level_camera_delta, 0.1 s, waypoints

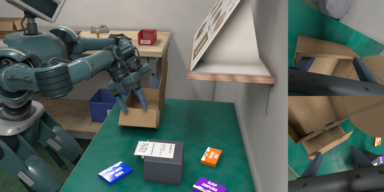R -37 461 972, 39 91 -13, 86 -41 -30, 72. L 20 508 1236, 47 88 -9, 88 -47 3, 92. Base. Camera 568, 0 39 92, 100 1 0

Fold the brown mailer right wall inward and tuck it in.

R506491532503500507501 L498519501501500508497 B500500500
